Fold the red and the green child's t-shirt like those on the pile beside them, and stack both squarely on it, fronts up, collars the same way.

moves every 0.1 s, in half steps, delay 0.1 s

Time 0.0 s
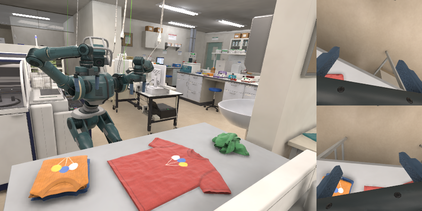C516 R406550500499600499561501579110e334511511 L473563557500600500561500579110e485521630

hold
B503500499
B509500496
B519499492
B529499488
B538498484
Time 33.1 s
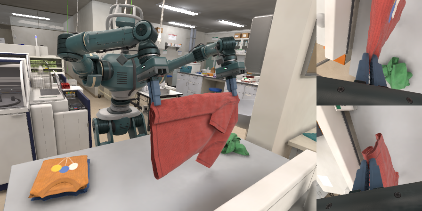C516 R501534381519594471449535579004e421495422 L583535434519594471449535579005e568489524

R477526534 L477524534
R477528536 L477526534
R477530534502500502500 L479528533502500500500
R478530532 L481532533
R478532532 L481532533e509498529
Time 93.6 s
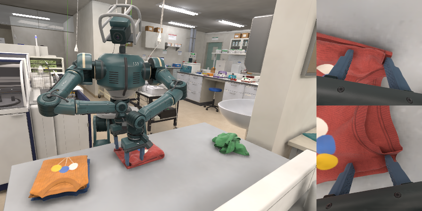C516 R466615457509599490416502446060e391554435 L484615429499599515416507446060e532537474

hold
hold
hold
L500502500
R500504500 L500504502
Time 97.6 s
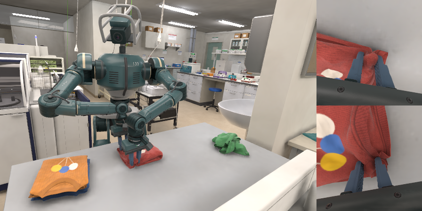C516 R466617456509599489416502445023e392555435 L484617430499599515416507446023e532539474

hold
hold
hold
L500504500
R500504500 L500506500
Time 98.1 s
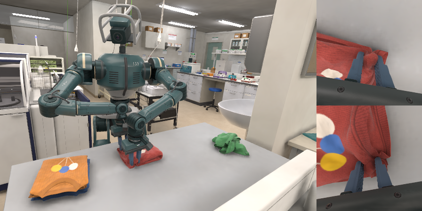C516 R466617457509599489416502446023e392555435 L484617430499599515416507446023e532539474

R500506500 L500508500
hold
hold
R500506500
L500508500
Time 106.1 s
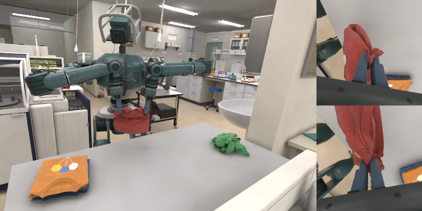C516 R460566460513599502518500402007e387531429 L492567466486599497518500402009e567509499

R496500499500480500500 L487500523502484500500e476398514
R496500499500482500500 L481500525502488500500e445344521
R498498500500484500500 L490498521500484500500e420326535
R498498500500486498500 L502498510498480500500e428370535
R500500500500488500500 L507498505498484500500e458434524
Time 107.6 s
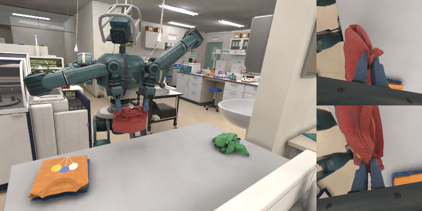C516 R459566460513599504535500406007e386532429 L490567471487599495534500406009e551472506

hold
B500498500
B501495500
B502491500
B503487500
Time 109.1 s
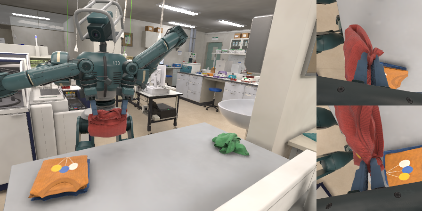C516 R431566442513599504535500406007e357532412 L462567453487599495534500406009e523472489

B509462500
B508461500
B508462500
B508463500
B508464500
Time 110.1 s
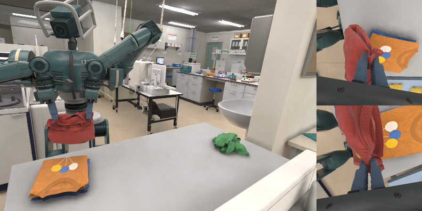C516 R398566421513599504535500406007e325532391 L428567432487599495534500406009e491472468

B504481500
B503485500
B502489500
B502492500
hold
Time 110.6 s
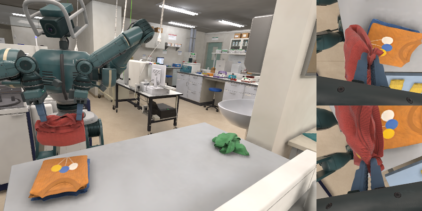C516 R393566418513599504535500406007e319532387 L423567429487599495534500406009e484472464

hold
hold
hold
hold
hold
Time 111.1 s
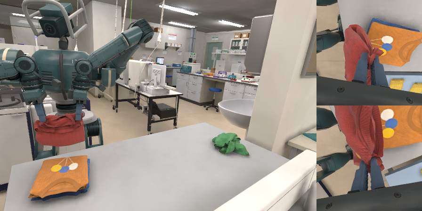C516 R392566418513599504535500406007e319532387 L423567429487599495534500406009e484472464

hold
hold
hold
hold
hold
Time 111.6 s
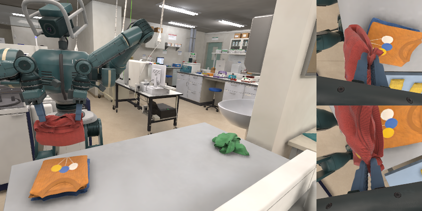C516 R392566418513599504535500406007e319532387 L423567429487599495534500406009e484472464

hold
hold
R503502495 L503500495
R504502489 L506502490
R507504484 L509506486
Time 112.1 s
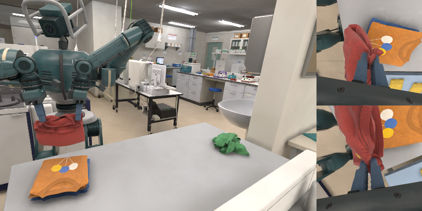C516 R393567416513599504535500406007e319532387 L423567428487599495534500406009e484473464

R510508479 L512508481
R513512475 L513510477500498500500
R512514473 L513512475
R511516475 L513516475
R511516477500498498500 L512518479
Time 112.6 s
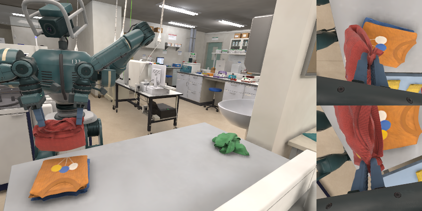C516 R396570409513599505535500406007e319533387 L427571421487599495535500406009e485476461

R510518479 L510518481
R506520482 L509520484
R507524484 L507522484
R506526488 L505526487500498500500
R506528490 L504530489
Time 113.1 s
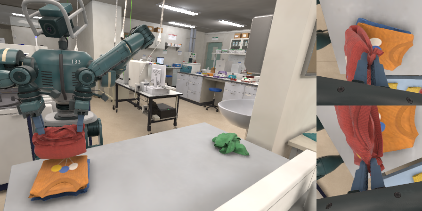C516 R398577405513599505536500407007e318537388 L429577417487599495535500406009e485479457

R504530489 L504530489
R505530487 L503530487
R505526485 L507526484
R509522484 L508524482
R508522482 L508522480
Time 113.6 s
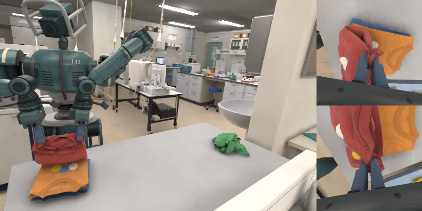C516 R399583402513599505536500407007e318540389 L430584413487599495535500406009e484484453

R509522477 L507520478
R509520475 L509520477
R511518475 L509520475
R511520477 L509520475
R510522479 L509520477
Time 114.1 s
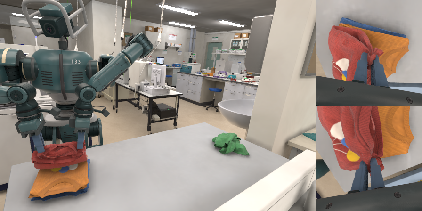C516 R401589396513599505536500407007e320542389 L432589407487599495535500406009e484489449

R508522480500500498500 L508522480
R506524480 L508524482
R506524482 L506526482
R509526484500500500500 L506526482
R507526484 L507526484
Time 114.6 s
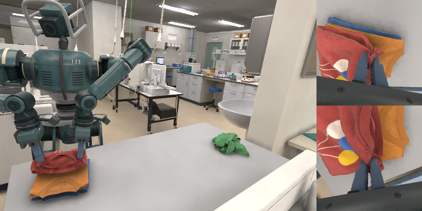C516 R403595391513599505536500407007e321544390 L434596402487599495535500406009e483494446

R505528487 L505528487
R506528488 L504528489
R504526491 L504526491
R503522493 L503522493
R501518496 L501518494
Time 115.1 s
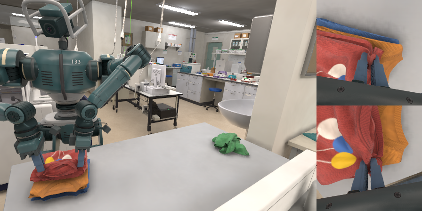C516 R404602388513599505536500407007e322547390 L435603399487599495536500407009e483500443

R502514498 L502514498
R502508498
hold
hold
hold
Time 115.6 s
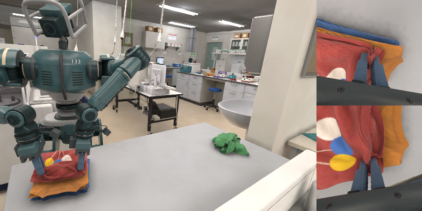C516 R405604387513599505536500407007e322548391 L435604399487599495535500406009e482501442

hold
hold
hold
hold
hold
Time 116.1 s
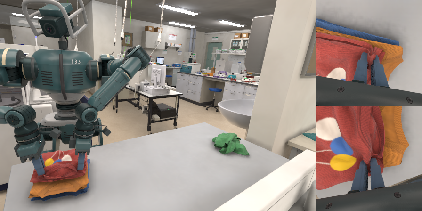C516 R405604387513599505536500407007e322548390 L435604399487599495535500406009e482501442

hold
hold
R500502498500500500508 L502502498500500500510
L502502498500500500507
R501502496500500500505 L503502495500500500507
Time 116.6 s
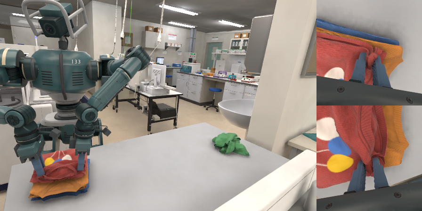C516 R405604387514599505536500407015e322548391 L436605399487599495535500406018e483501442

R503500493 L503500493
R503500493500500500506 L503500493500500500506
R503500493 L503500493
R503500495500500500505 L501500496500500500506
R503500495 L501502496
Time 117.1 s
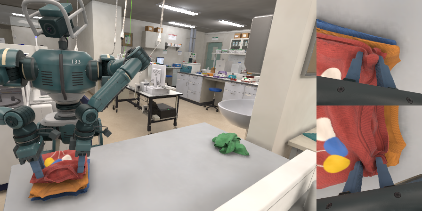C516 R405604385513599505536500407031e323548390 L436605397487599495535500406032e483502442

R503502493500500500505 L503502493500500500505
R503502493 L503502493
R503500493500500500506 L501502494500500500505
R503500493 L501502494
R503502493500500500505 L503502493500500500506
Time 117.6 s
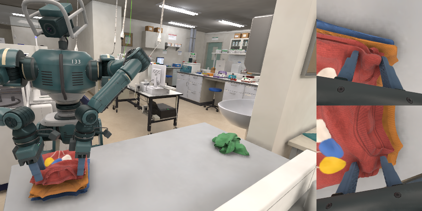C516 R406604384513599505536500407042e324548390 L437605396487599495535500406042e483503442

R503502495 L503502493
R503500495500500500505 L503502493500500500505
R503500493 L503502493
R503502493500500500506 L503502495500500500505
R503502493 L503502495
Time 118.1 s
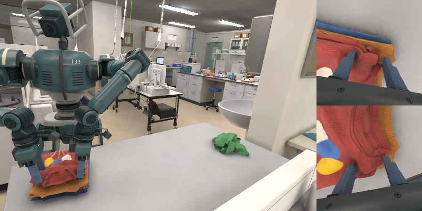C516 R407604382513599505536500407058e325548390 L437605394487599495535500406058e483504441

R503502493500500500505 L503502493500500498506
R503502495 L501502494
R503500495 L501502496500500500500
hold
hold
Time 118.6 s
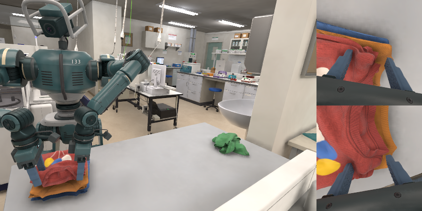C516 R407604381513599505536500407063e326547390 L438606393487599495535500406064e482504441

hold
R498494500 L500490500500498500497
R498484500498502500496 L502480500500498500496
R498478502 L500476502
R499478504500500500488 L499476504500500500488
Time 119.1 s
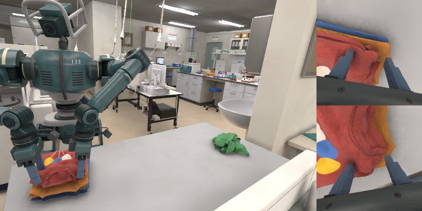C516 R407602381513599504535500406059e325546390 L438602393487599495536500407060e483502442

R497480505500500500500 L499476504
R495478505500500500485 L497478507500500500484
R496478509 L496478509
R496480511 L496478509
R497488507 L497488507
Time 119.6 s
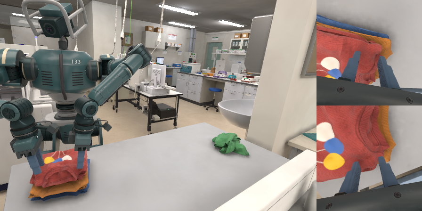C516 R406596383513599505535500406035e324544389 L437596395487599495536500407035e484498444

hold
R500500500
hold
hold
R500508502502500502500 L500506502502500502500
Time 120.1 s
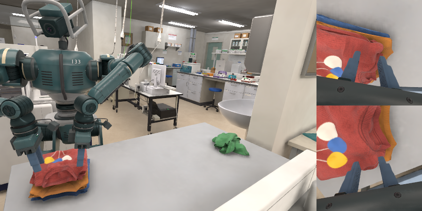C516 R406595384513599505535500406035e324544389 L437596395487599495536500407035e484498444

R503514503507500503500 L498514502507502503500
R503518503509500504500 L496518501509502504500
R502518502509500504500 L496520501509502504500
R503518503509498504500 L496518501509500504500
R503518503509498504500 L497518503509500502500
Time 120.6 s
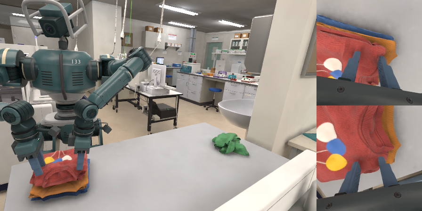C516 R406600384510599512535508407035e327546389 L436600396484599503535508407035e484503442

R503518503509500502500 L498518502509500502500
R500516502509500502500 L498518502507502503500
R500510502 L498510500505502503500
L498504500
R500500500
